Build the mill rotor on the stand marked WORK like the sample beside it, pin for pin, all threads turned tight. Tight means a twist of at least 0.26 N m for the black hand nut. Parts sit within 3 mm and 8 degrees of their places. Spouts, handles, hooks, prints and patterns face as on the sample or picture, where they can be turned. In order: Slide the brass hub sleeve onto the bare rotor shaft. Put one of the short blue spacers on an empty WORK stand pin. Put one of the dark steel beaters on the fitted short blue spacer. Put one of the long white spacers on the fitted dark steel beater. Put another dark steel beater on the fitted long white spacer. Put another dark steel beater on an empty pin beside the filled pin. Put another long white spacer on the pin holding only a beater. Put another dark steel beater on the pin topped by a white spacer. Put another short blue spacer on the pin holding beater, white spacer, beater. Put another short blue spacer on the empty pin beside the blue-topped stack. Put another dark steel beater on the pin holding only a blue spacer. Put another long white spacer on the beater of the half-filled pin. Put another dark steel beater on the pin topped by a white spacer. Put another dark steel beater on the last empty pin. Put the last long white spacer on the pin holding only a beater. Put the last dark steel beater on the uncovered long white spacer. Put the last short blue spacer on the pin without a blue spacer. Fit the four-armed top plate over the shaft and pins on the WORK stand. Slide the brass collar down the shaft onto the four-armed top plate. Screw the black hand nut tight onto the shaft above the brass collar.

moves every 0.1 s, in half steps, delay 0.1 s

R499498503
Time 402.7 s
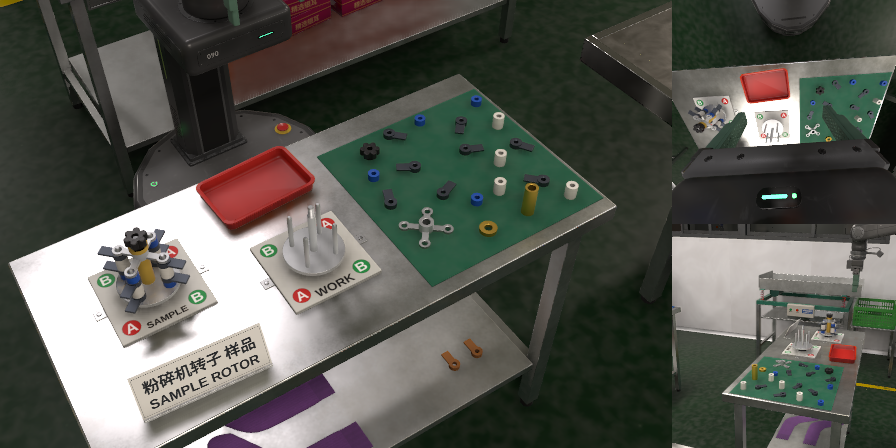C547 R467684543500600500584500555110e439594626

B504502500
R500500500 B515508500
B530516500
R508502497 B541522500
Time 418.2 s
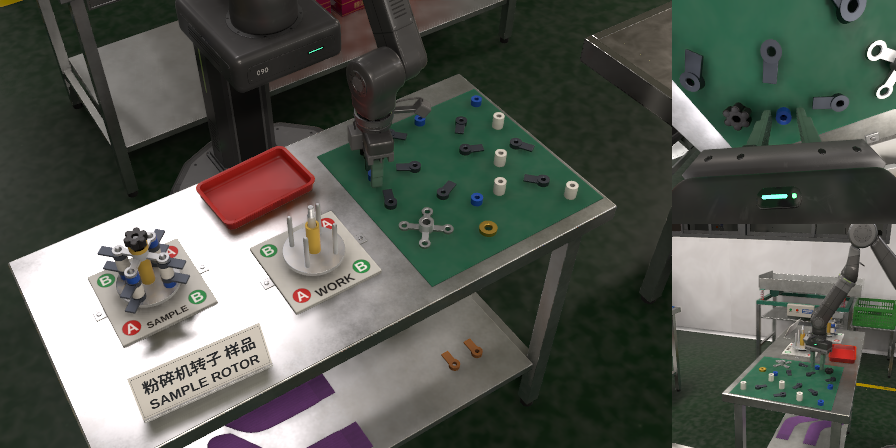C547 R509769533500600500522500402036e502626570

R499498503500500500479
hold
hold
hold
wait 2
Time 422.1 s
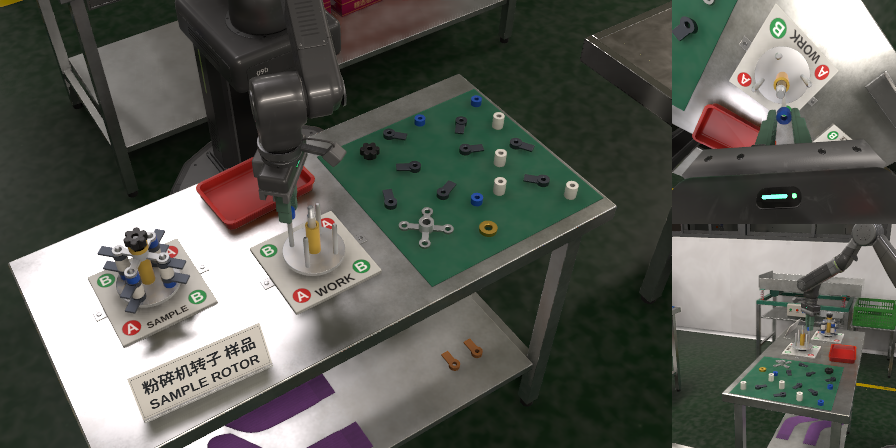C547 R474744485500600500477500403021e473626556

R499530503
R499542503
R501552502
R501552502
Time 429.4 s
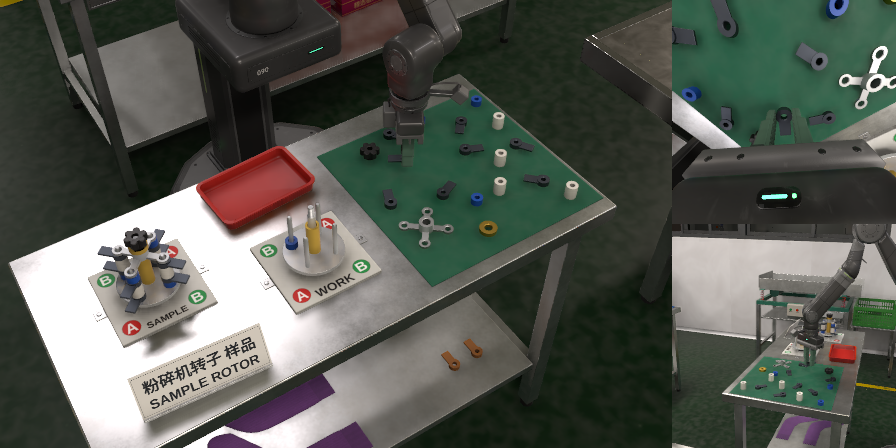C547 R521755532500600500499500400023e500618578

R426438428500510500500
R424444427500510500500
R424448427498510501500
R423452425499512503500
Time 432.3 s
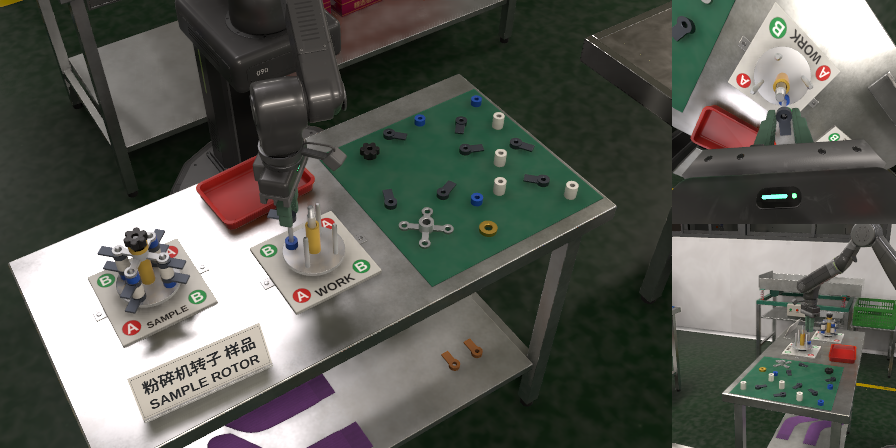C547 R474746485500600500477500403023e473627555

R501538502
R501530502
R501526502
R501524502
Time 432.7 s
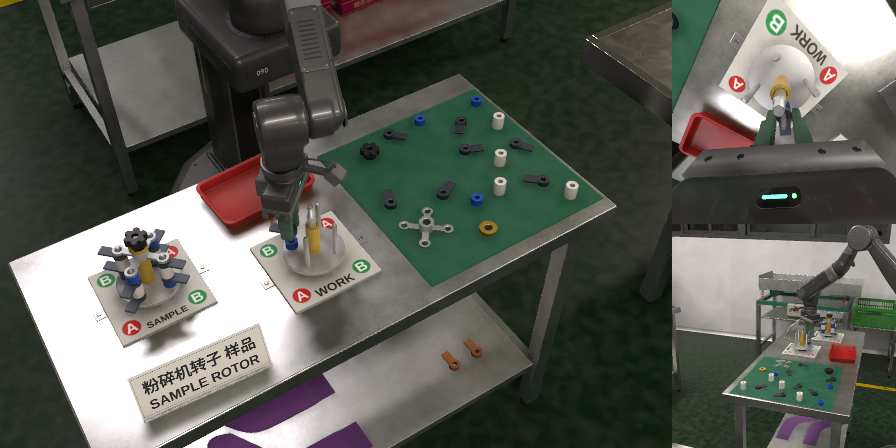C547 R474754485500600500477500403023e474632551

R501516502
R501508502
hold
hold
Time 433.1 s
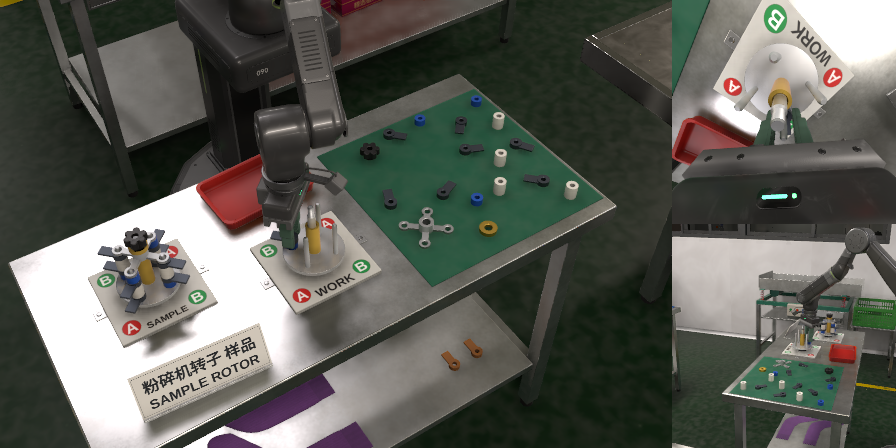C547 R474758485500600500477500403023e474633550

R499500503500500500513
hold
hold
R501500502
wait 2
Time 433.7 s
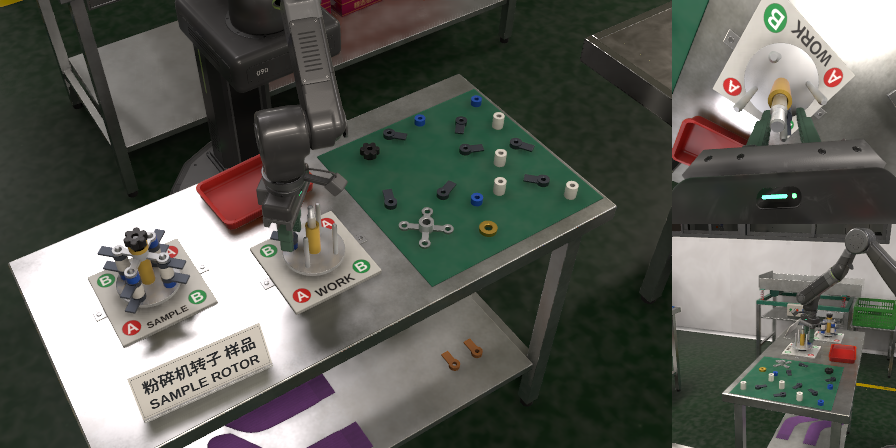C547 R474758485500600500477500403036e474633550

R501486502
R501468502
R501442504
R503410503
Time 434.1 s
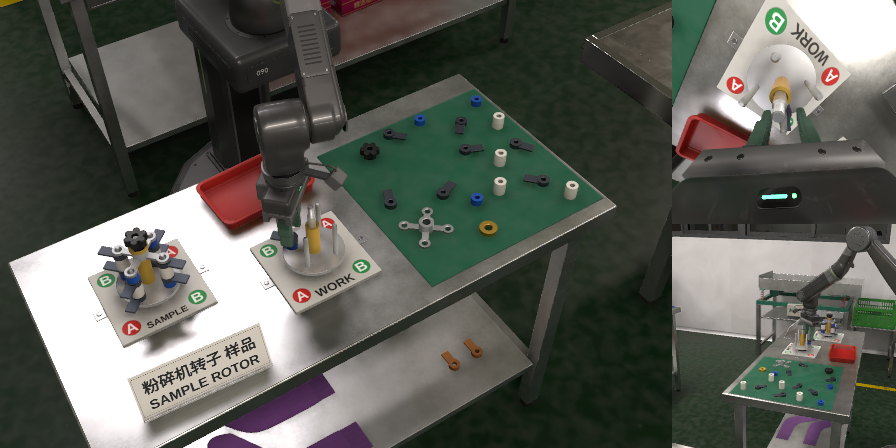C547 R474751485500600500477500403036e474629553

R520392510
R545394520
R572416532
R595448541
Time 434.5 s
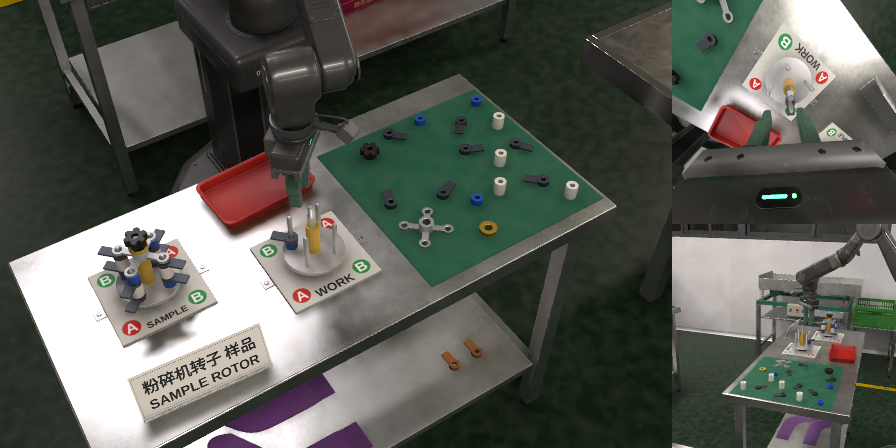C547 R486728490500600500477500403036e476618565

R609476545
R612498548
R612512548
R610522549
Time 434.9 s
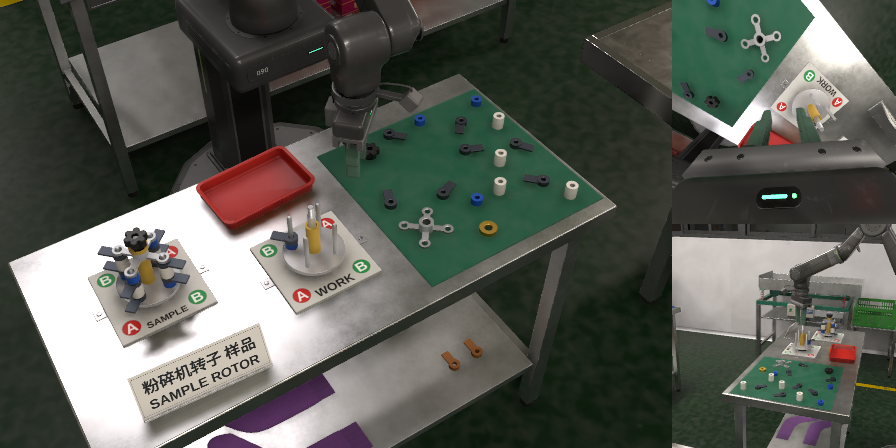C547 R508728499500600500477500403036e487617572

R609530547
R607536546
R604542544
R604546544
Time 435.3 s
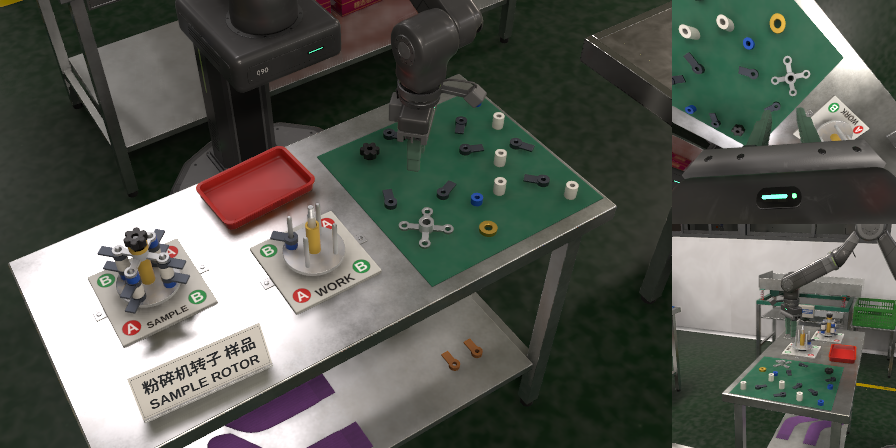C547 R532736509499600500477500403036e500621575

R602550543
R600552544
R597554542
R592558538
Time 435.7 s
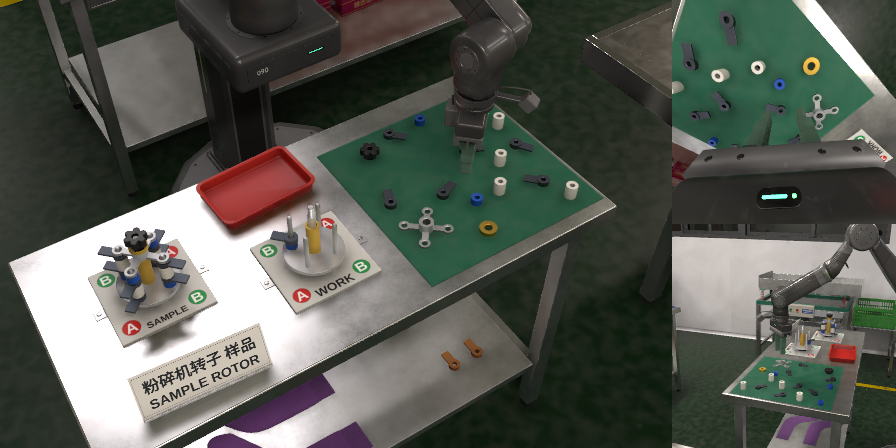C547 R555748518499600500477500403036e515630577

R572552530
R545540520
R523524511
R508508504
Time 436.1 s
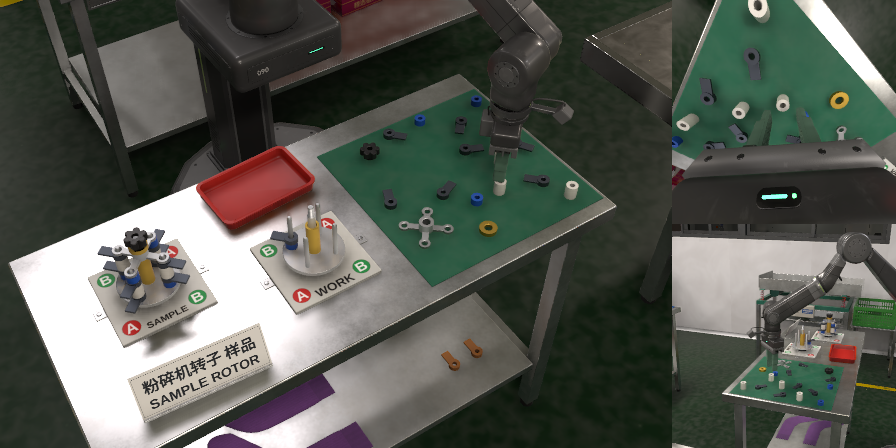C547 R567758523500600500477500403036e524638578

hold
hold
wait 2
R496498499
hold
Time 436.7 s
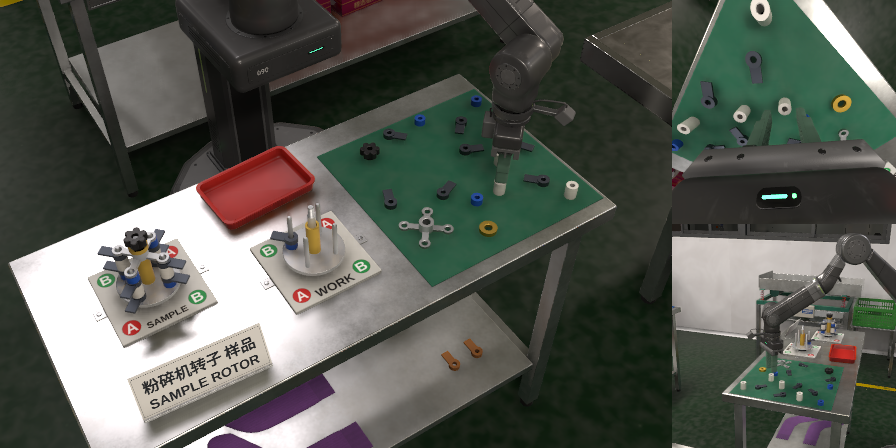C547 R567758523500600500477500403036e524638578

hold
hold
R498512501
R498524501
R498532501
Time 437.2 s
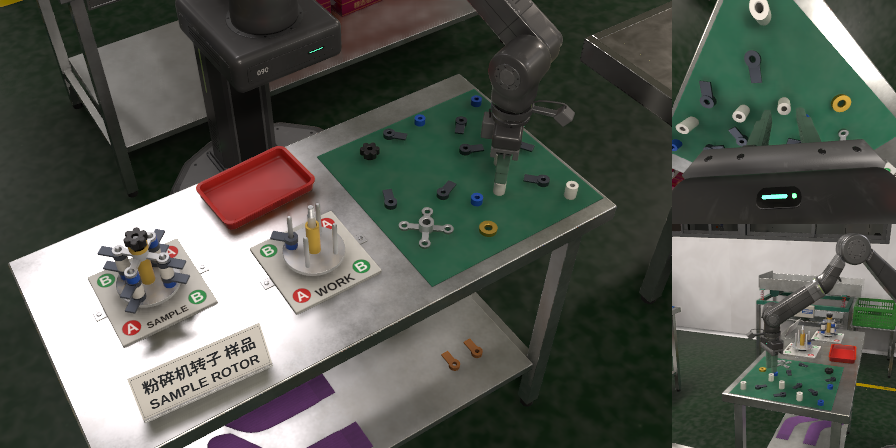C547 R567761523500600500477500403036e524640577

R498532501
R498526501
R498514501
R498504501
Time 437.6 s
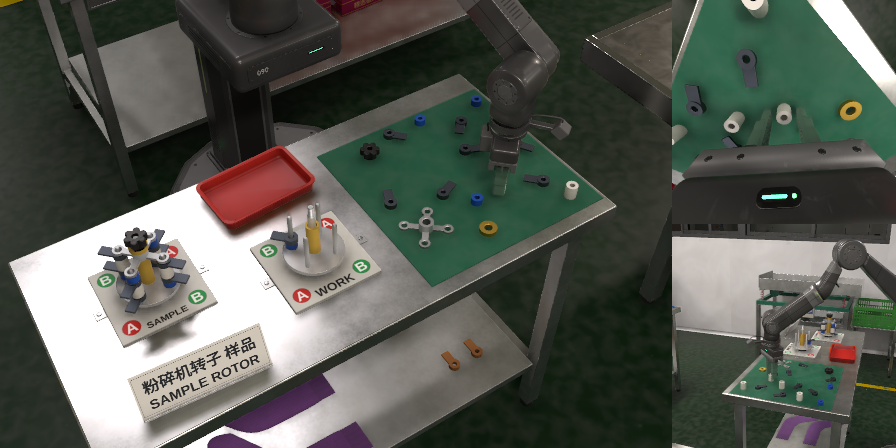C547 R567766523500600500477500403036e526643576

hold
hold
R498498501500500500479
hold
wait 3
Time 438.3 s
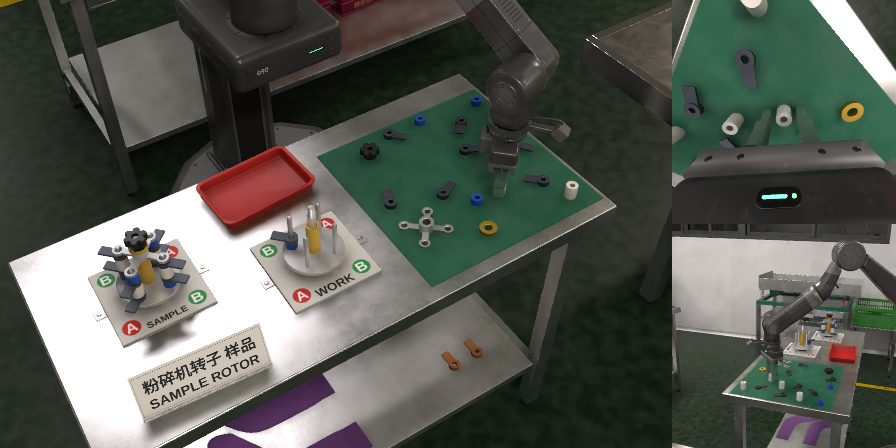C547 R567767523500600500477500403032e526643576

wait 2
R498498501500500500493
R497490499500500500504
R495474498
R476454491
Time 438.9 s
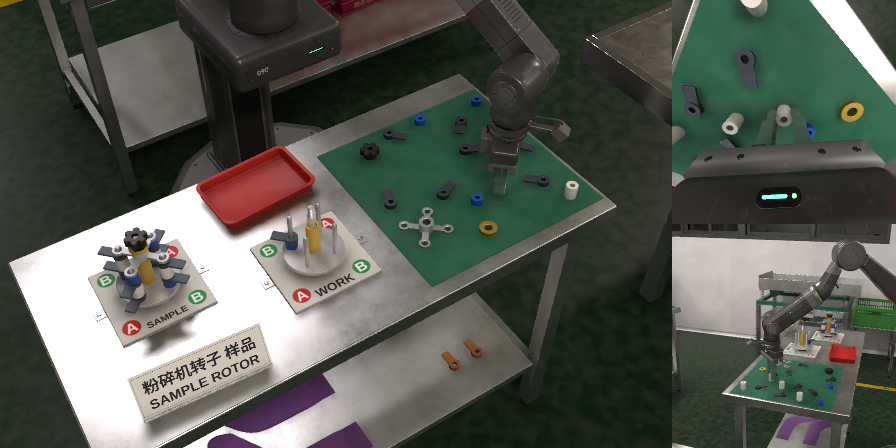C547 R566764523500600500477500403020e525642576

R449438482
R426432471
R412434465
R405438465
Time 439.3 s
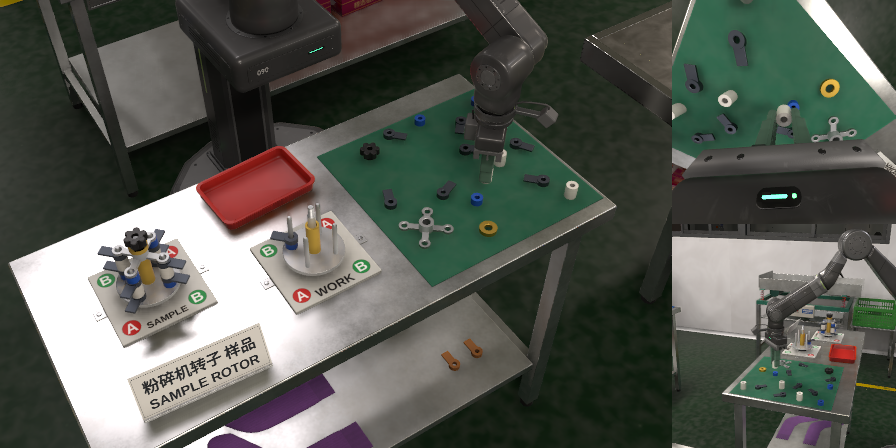C547 R554752518500600500477500403020e514631575

R405442463
R404446461
R401450460
R400452461
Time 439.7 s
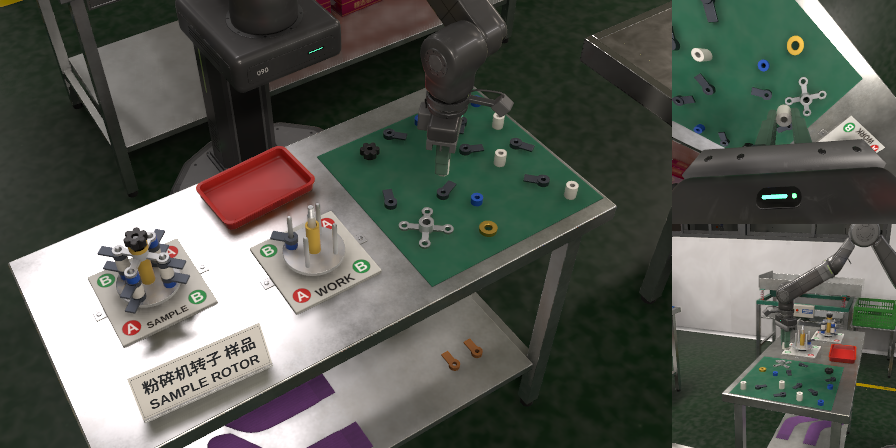C547 R533740509500600500477500403020e500622573

R400456461
R399458459
R397462459
R395468460
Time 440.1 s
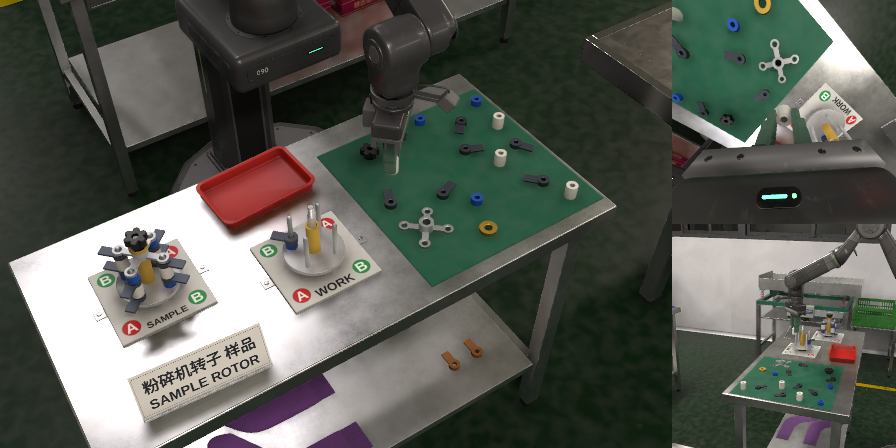C547 R510730500500600500477500403020e487617571

R395474458
R395482458
R395496458
R407520464
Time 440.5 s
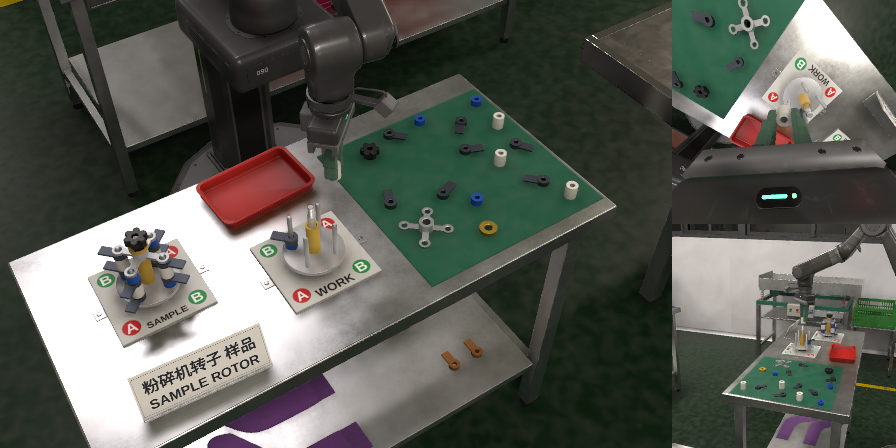C547 R484726489500600500477500403020e475617566

R429548474
R459558485
R483550495
R498530501
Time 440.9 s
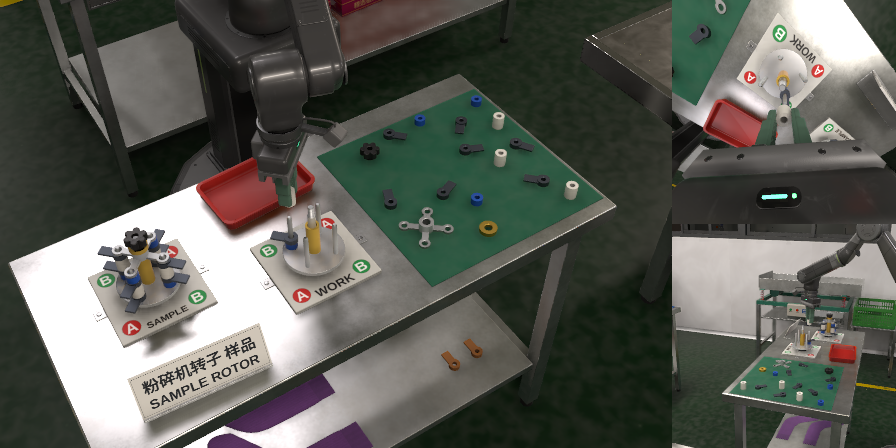C547 R473736485500600500477500403020e472623559

R501512502
hold
hold
hold
hold
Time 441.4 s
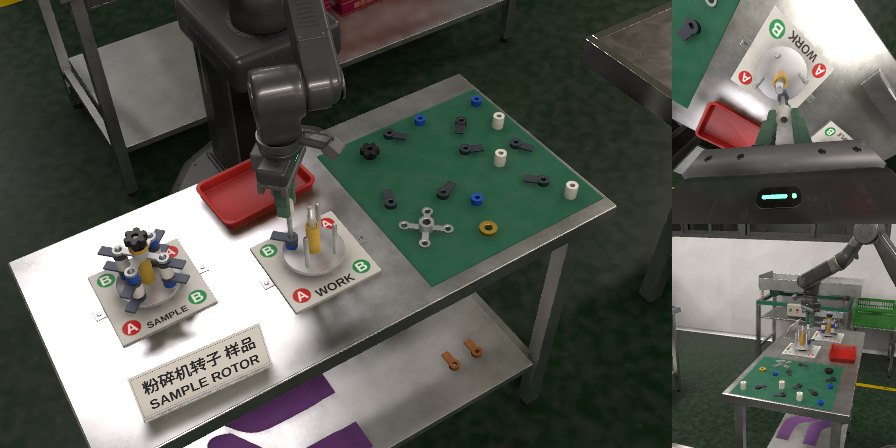C547 R473739485500600500477500403020e472624558

R501498504
R504498505
hold
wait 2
R499504503
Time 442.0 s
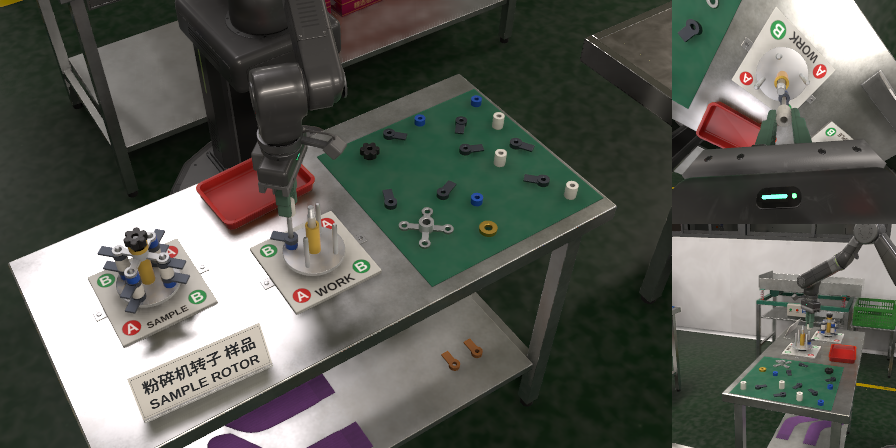C547 R474739485500600500477500403020e472624558

R499512503
R501518502
R501520502
R501532502
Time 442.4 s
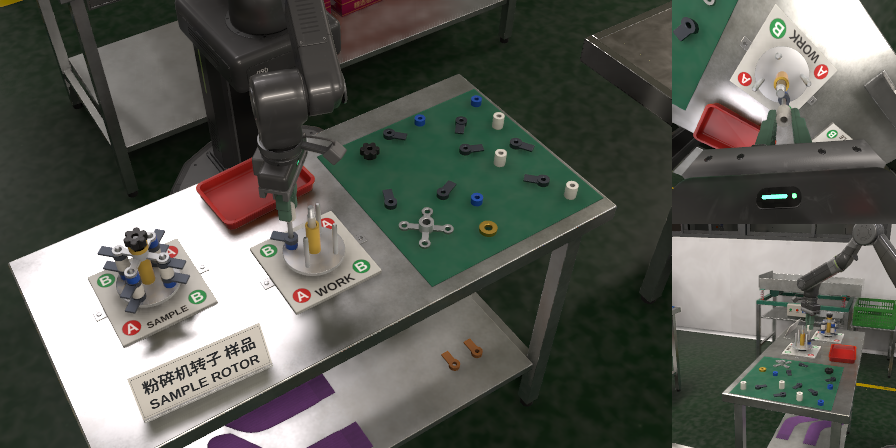C547 R474743485500600500477500403020e473625557

R501542502
R501540502
R501532502
R501520502
